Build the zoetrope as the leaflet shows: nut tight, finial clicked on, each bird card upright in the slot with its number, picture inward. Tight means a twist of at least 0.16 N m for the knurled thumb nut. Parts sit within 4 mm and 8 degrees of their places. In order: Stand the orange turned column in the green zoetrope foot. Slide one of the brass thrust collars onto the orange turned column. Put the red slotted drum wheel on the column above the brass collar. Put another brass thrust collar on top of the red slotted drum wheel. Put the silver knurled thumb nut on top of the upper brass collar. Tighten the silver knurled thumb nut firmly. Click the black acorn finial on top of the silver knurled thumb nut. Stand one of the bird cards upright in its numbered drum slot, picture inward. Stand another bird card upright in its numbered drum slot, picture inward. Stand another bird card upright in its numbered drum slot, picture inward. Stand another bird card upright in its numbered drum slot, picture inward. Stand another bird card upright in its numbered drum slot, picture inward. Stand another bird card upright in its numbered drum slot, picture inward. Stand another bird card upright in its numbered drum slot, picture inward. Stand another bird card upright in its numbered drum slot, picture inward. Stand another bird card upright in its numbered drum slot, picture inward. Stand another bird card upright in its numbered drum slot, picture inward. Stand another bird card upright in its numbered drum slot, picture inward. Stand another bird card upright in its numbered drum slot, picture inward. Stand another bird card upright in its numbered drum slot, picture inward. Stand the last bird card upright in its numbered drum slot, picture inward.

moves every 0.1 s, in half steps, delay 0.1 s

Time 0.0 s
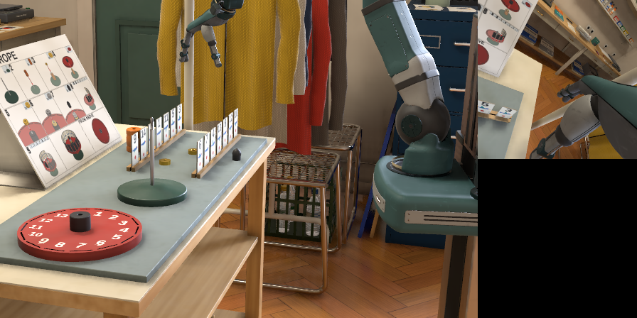C516 R475585764500600500421500562096t515488623i521606624m504606625e569524694

hold
Rm500498500
Ri498500500m500481499
Ri496500500m500456485
Ri495500500m501444462
Rm502458456
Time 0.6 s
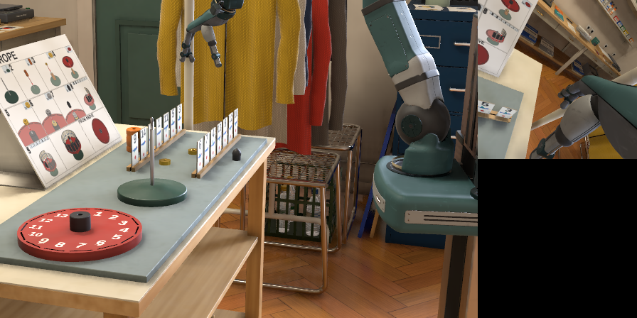C516 R475585764500600500421500562081t515488623i518606624m504562610e569524694

Ri498500500m502481468
hold
Rm501498493
Rm500500495
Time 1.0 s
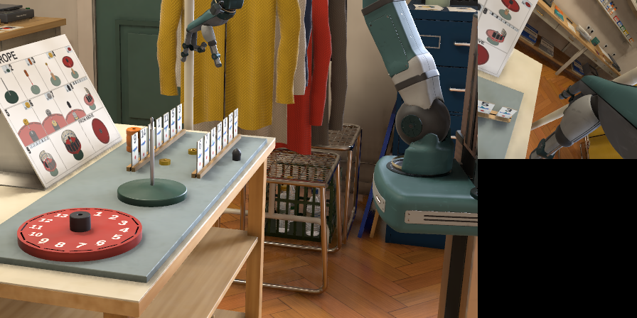C516 R475585764500600500421500562072t515488623i516605624m506543579e569524694

R500496500
R500484500e500484500
R500470500e500468500
R500456500e500456500
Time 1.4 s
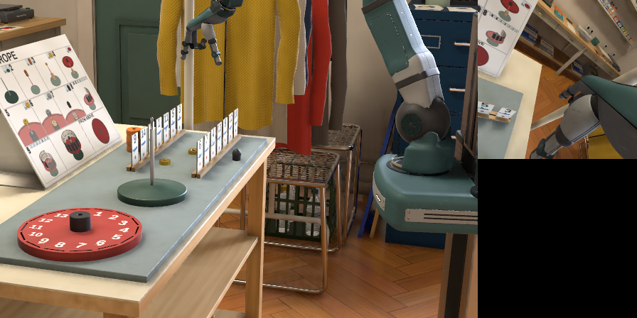C516 R475582764500600500421500562072t515488623i516605624m506544574e569523694

R500448500e500456500
R500446500e500456500
R500452500e500456500
R500454500e500456500
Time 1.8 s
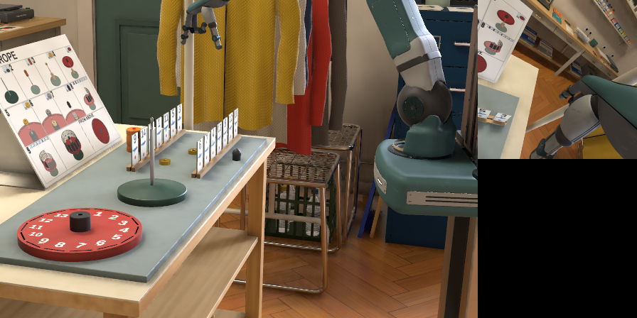C516 R475571764500600500421500562072t515488623i516605624m506544574e569511694

R500456500e500456500
R500456500e500456500
R500458500e500456500
R500458500e500456500
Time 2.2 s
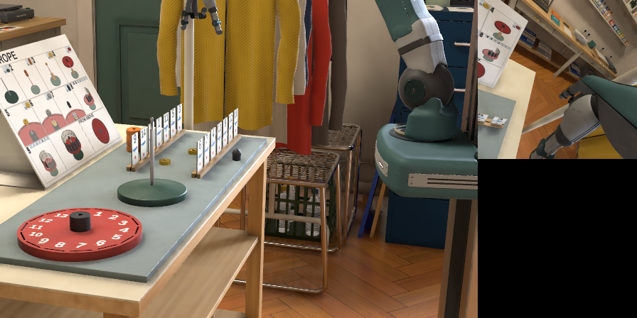C516 R475563764500600500421500562072t515488623i516605624m506544574e569504694

R500460500e500456500
R500466500e498456501
R500478500e498468501
R500492500
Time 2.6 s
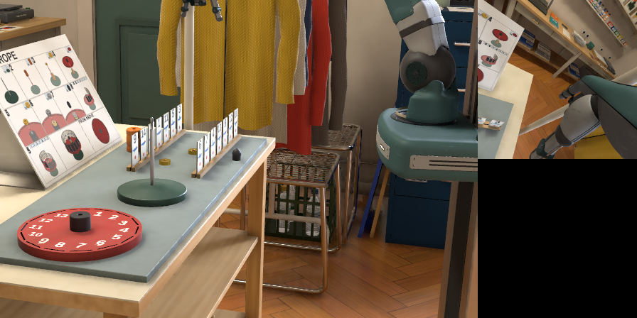C516 R475555764500600500421500562072t515488623i516605624m506544574e569494694

hold
hold
hold
hold
R495496493498500501500t500510501i499490501
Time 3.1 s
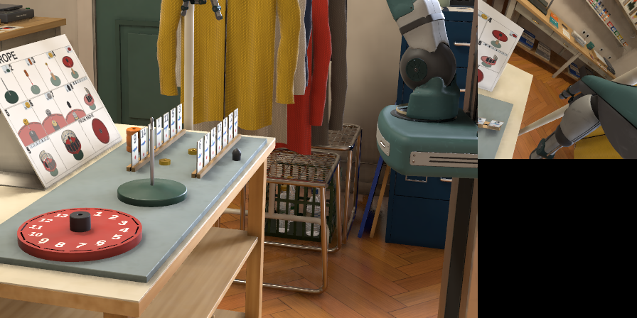C516 R475555764500600500421500562072t515488623i516605624m506544574e569494694

R487498481497502503500t500512501i499489501
R473524461493502505500t500514501i500487501
R463552443491502505500t500512500i500487500
R455570435490504508500t500513500i500487500
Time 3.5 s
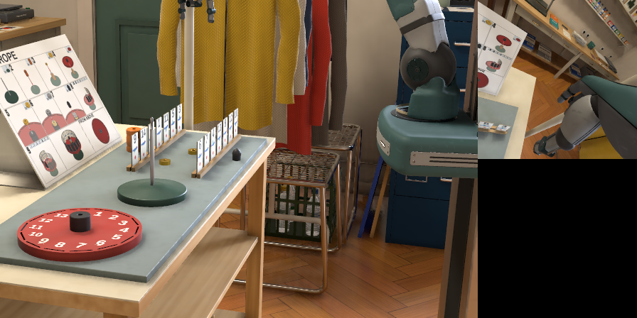C516 R470559757498600496422501563049t515503624i515590625m506544574e567494692

R452574430488504509500t500502500i500499500
R451576428488504509500t500511500i500491500m500500499
R451576428488504509500t500504500i500496500m500499500
R451576428488506507500t500503500m500500501
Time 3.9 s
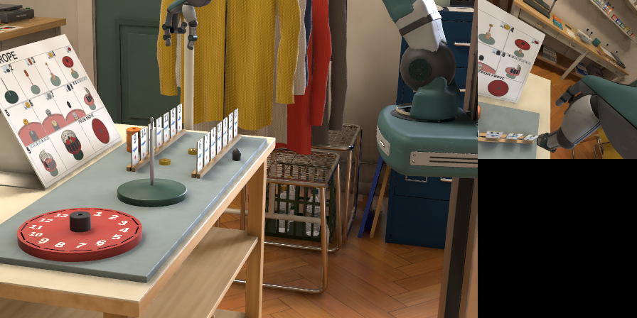C516 R461573745492599489424501565037t515511625i515582626m506544574e563495691

R453574428486506507500t500503500i500495500m500500501
R451576428488506507500t501514498i502485498m500500498
R451576428488504507500t500503500i500496500m500500499
R451576428488504507500t500498500i500505500
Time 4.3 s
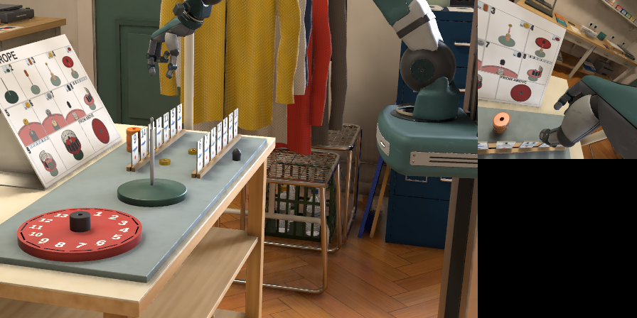C516 R451589730487597480426504568022t516520624i516571625m506543574e556499690

R453576428488506507500m500500501
R457576433488506507500
R463574443489504504500t500498500
R477562466
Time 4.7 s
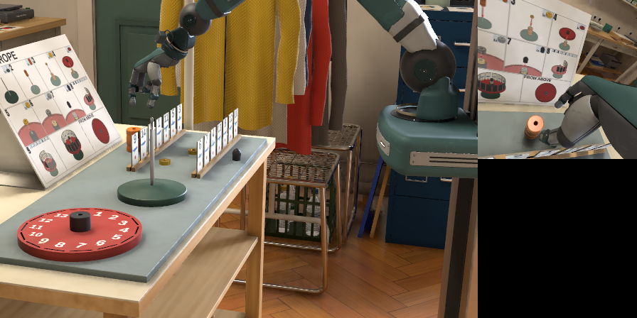C516 R440606715482594472429508570031t515515624i515579625m506543574e543508688

R491546486
R499524496
hold
hold
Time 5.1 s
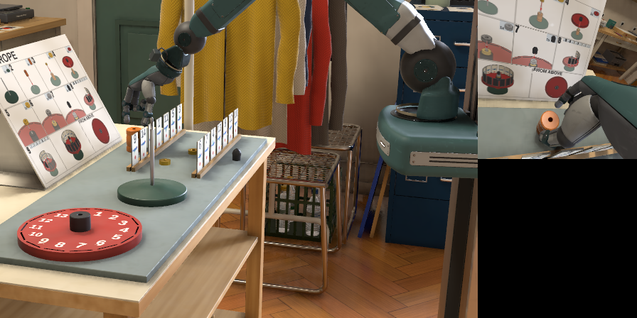C516 R439613713482594471429508570032t515514624i515579625m506543574e540511689

hold
R498506505500502500500
R494514506
R494524506
R497530503
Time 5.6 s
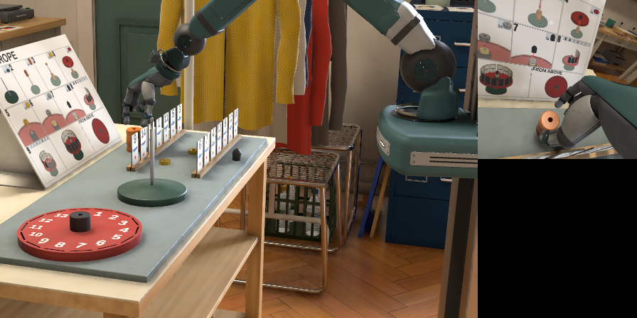C516 R438615714482594471429508570032t515514624i515579625m506543574e539513689

R499526503
R500518500
hold
hold
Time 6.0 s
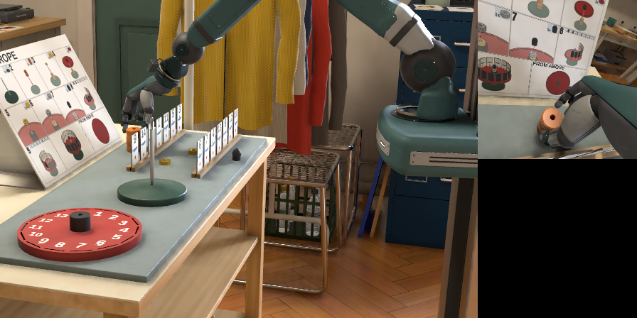C516 R438619714482594471429508570032t515514624i515579625m506543574e537515690

hold
Rt500506500i500495500
hold
hold
Rt500504500i500496500
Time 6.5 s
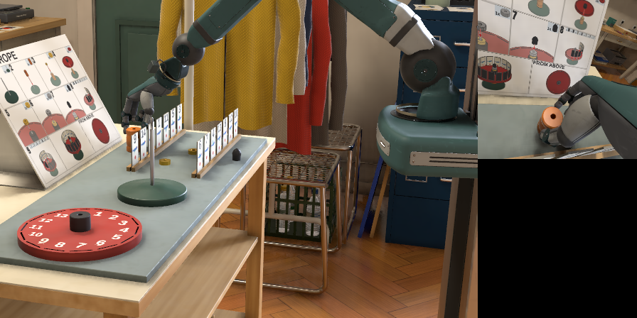C516 R438619714482594471429508570027t515518624i515576625m506543574e537515690

Rt500504500i500496500
Ri500496500
Rt500504500i500496500
Rt500499500i500496500
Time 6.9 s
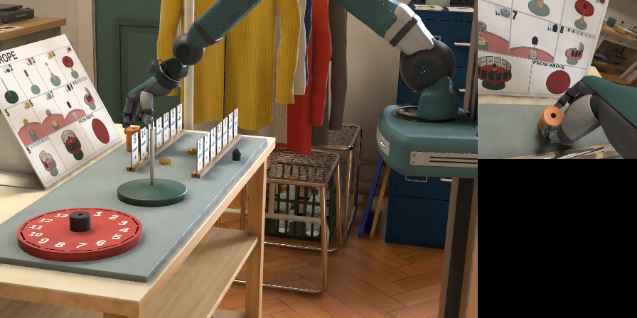C516 R438619714482594471429508570021t515522625i516571625m506543574e537515690

Rt500503499i500498499
Rt500507499i500495499m500500498
Rt501512498i501492498m500500497
Rm500500497
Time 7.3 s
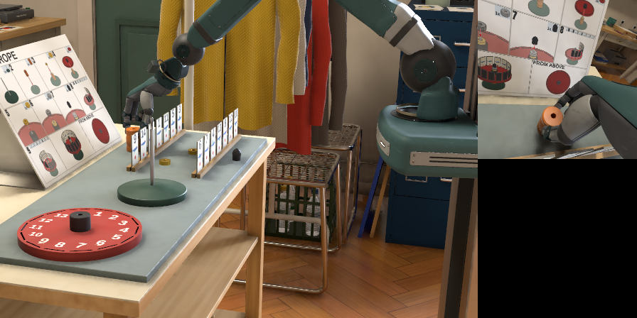C516 R438619714482594471429508570019t515523624i515570625m506543574e537515690

Ri501490498m500500497
Rm500500497
Rm500500497
Rm500500497
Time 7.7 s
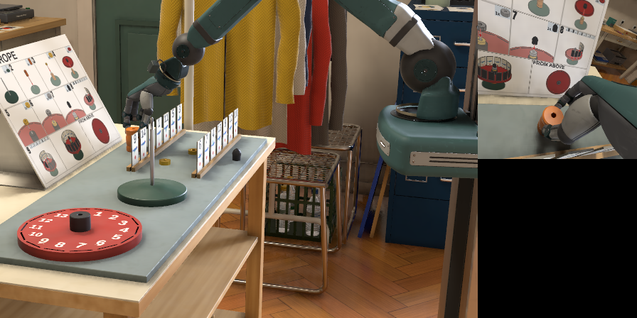C516 R438619714482594471429508570018t515524624i515570625m506543569e537515690

hold
R500492500t500510498m500500497
R500480500
R501456496m500500497
R503428486501498502500
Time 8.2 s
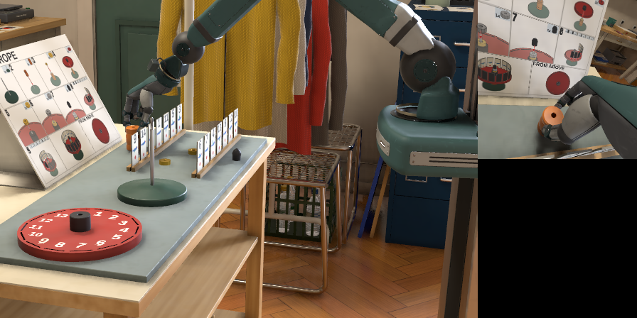C516 R438618714482594471429508570018t515524624i515570625m506543565e538514690

R508414463500494500500
R516416437500490500500m500501499
R521430416500486500500
R524446400500484500500
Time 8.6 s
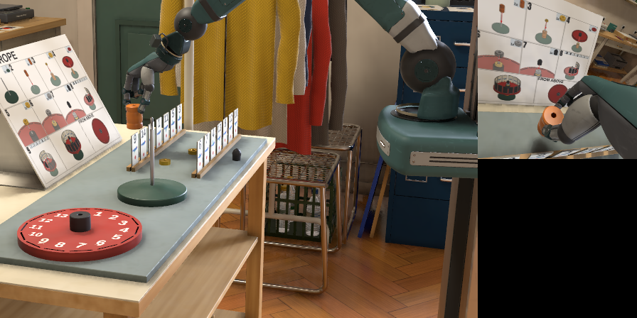C516 R441600705483594470426507566018t515524624i515570625m506544563e547503683

R523456392499482498500
R523460387499482498500
R523460387499480498500
R525460387500480500500
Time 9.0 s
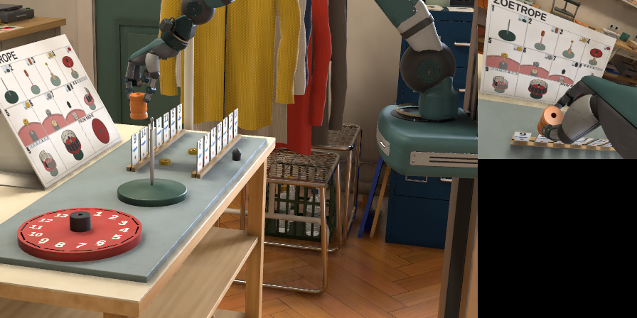C516 R445591684487594468418508557018t515524624i515570625m506544563e555497675

R525460387500480500500
R525462387499480498500
R524462385499478498500
R524462385499478498500
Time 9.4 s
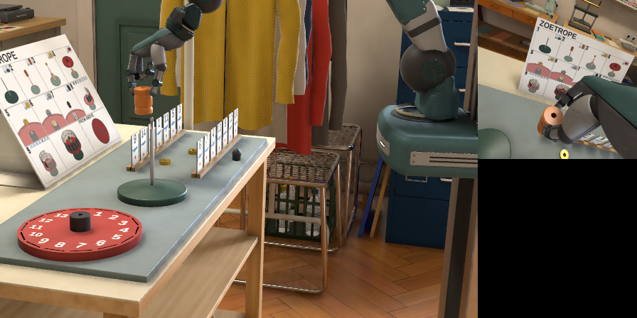C516 R450584664491594467411507546018t515524624i515570625m506544563e561493670

R525460387500478500500
R526462389498480501500
R520474408498484501500
R512498438499488498500
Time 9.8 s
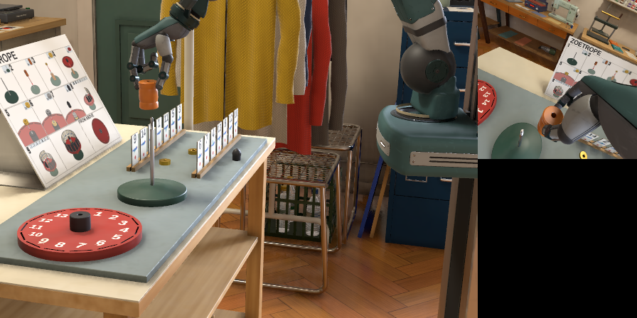C516 R455576642496594466405507532018t515524624i515570625m506544563e566491665

R506512468
hold
R502502495
R501500497
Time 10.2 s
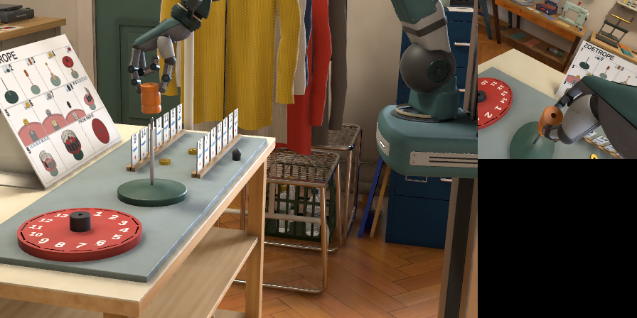C516 R457576634499594466404508527018t515524624i515570625m506544563e566491663

hold
hold
R502506499499498504500
R504514499501498508500
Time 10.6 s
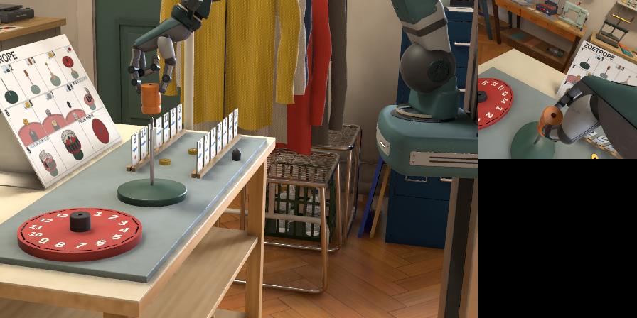C516 R457577633498594466404507526018t515524624i515570625m506544563e566491663

R504516499500498506500
R500514500
R500514500
R501516502
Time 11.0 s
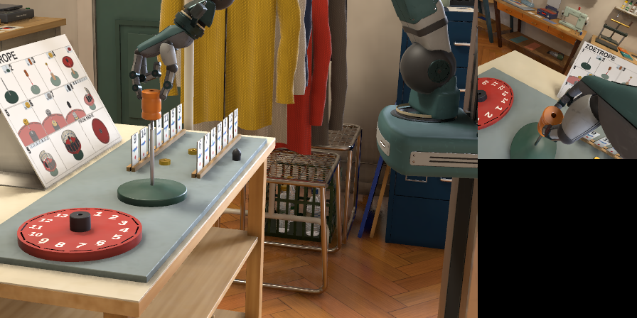C516 R457580633495594466403505525018t515524624i515570625m506544563e566491663

R501520502
R500526500
R500530500
R500534500
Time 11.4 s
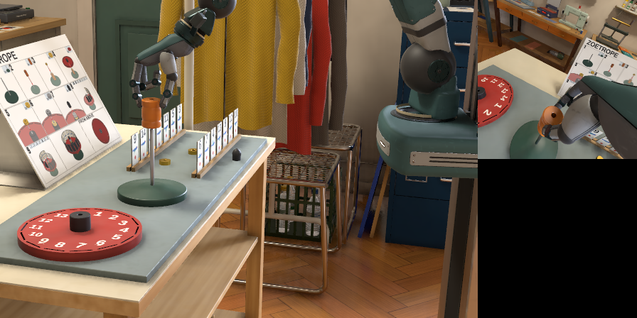C516 R457585633496594466403505525018t515524624i515570625m506544563e564492662

R500542500
R500554500
R500560500
R501562502
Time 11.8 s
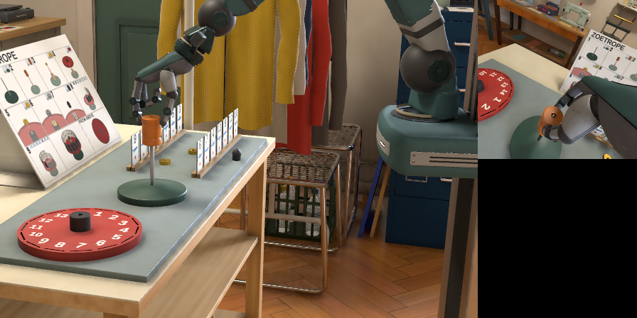C516 R457594633496594466403505525018t515524624i515570625m506544563e560494662

R501562502
R500560500
R500558500
R501552502
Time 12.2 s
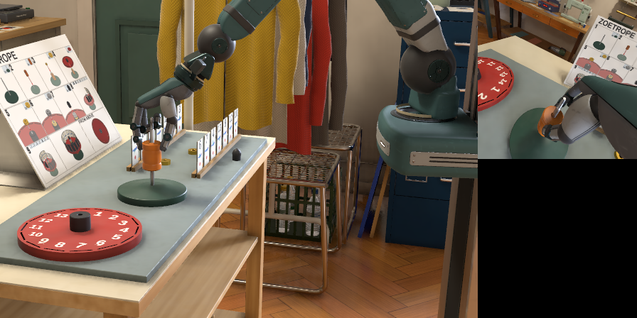C516 R457608633496594466403505525018t515524624i515570625m506544563e552499660

R501538502
R500520500
R500508500
hold
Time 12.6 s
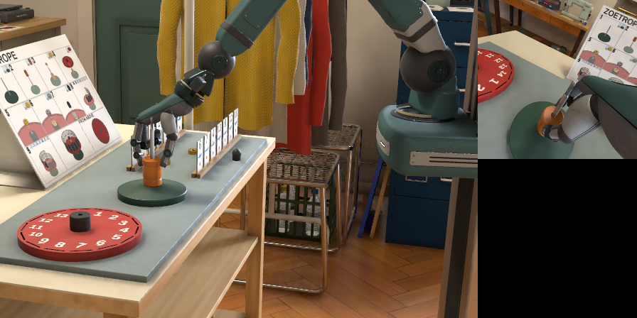C516 R457614633496594466403505525018t515524624i515570625m506544563e549501660

hold
hold
Rt500505499i500495499
R500500500t501500500i500499500
Rt500498500i500502500
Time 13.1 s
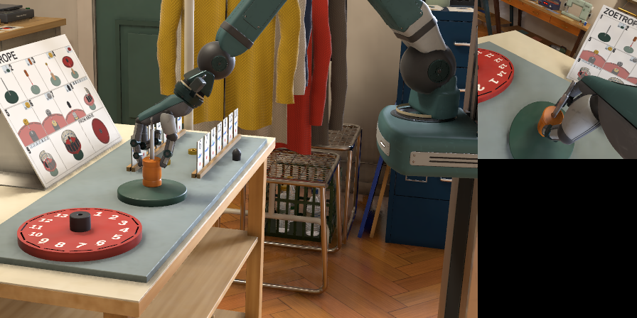C516 R457614633495594466403505525019t515524624i515570625m506544563e549501660

Rt500496500i500504500
Rt500492500i501508500m500499503
Ri500507500m500500506
Ri500504500m500499507
